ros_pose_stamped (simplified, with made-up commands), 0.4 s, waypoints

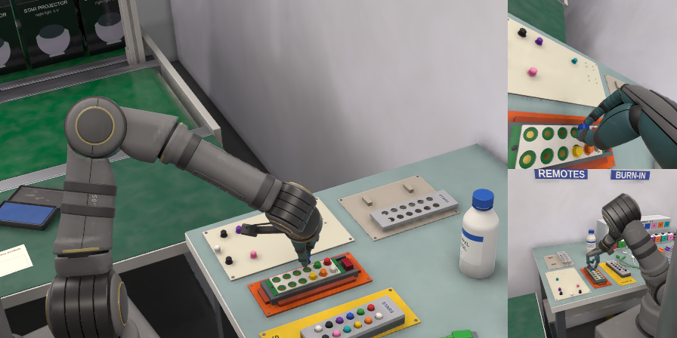R 454 11 49, 1 1 -100, 77 64 2, 2, tips 13 28 105, 13 49 106, 5 37 60. Base. Camera -159 -921 965, 41 73 -55, 84 -53 -8
pose: {position: {x: 0.4539, y: 0.0111, z: 0.0492}, orientation: {x: 0.423, y: 0.906, z: 0.009, w: 0.004}}
gripper: {position: 0.0022}
thumb: {thumb_x: 0.0125, thumb_y: 0.0281, thumb_z: 0.1047}
index: {index_x: 0.0132, index_y: 0.0489, index_z: 0.1056}
middle: {middle_x: 0.0049, middle_y: 0.0369, middle_z: 0.0603}
base: {forward: 0.0000, left: 0.0000, turn_left: 0.000}

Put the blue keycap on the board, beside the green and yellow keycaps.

pose: {position: {x: 0.4539, y: 0.0103, z: 0.0408}, orientation: {x: 0.423, y: 0.906, z: 0.008, w: 0.004}}
gripper: {position: 0.0000}
thumb: {thumb_x: 0.0127, thumb_y: 0.0303, thumb_z: 0.1040}
index: {index_x: 0.0133, index_y: 0.0468, index_z: 0.1049}
middle: {middle_x: 0.0048, middle_y: 0.0367, middle_z: 0.0601}
base: {forward: 0.0001, left: 0.0000, turn_left: 0.000}
